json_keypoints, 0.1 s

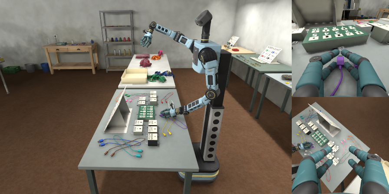R 571 -362 593, 39 40 -83, 71 -71 0, 40, tips 19 -28 131, 19 28 131, -19 28 131, -19 -28 131. L 390 84 27, 90 -27 -34, -29 -96 0, 2, tips 19 9 131, 19 -10 131, -19 -16 132, -19 16 132. Base. Camera 468 1534 888, 5 -90 -43, -100 -4 -2
{"right": {"points": [523.7, -409.6, 693.0, 549.7, -340.9, 593.6, 592.0, -383.0, 593.4], "thumb": [18.6, -27.9, 131.1], "index": [18.6, 28.1, 131.1], "middle": [-18.6, 28.1, 131.1], "ring": [-18.6, -27.9, 131.1]}, "left": {"points": [282.1, 116.6, 68.0, 387.2, 73.7, 27.3, 393.5, 95.2, 27.3], "thumb": [18.6, 8.7, 131.4], "index": [18.6, -9.9, 131.3], "middle": [-18.6, -16.3, 132.3], "ring": [-18.6, 16.4, 132.2]}, "base": [0.0, 0.0, 0.000]}

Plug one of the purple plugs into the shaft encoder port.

{"right": {"points": [523.5, -409.4, 693.2, 549.5, -340.7, 593.7, 591.9, -383.0, 593.6], "thumb": [18.6, -28.5, 131.3], "index": [18.6, 27.8, 131.6], "middle": [-18.6, 27.8, 131.6], "ring": [-18.6, -27.7, 131.6]}, "left": {"points": [282.1, 116.2, 69.9, 386.7, 72.2, 28.9, 393.7, 96.0, 29.0], "thumb": [18.6, 10.6, 131.4], "index": [18.6, -10.5, 131.2], "middle": [-18.6, -6.3, 130.3], "ring": [-18.6, 6.4, 130.2]}, "base": [-0.1, 0.1, 0.000]}
